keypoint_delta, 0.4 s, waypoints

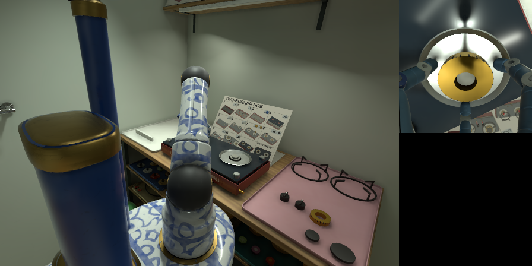R 4 432 984, 2 100 1, 39 -1 92, 91, tips 0 -54 147, 47 27 147, -46 27 147. Base. Camera 527, 2 38 92, 100 -4 0

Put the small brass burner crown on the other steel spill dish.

R521466478501499512497500489t500507500i495497500m505497500 B500500500
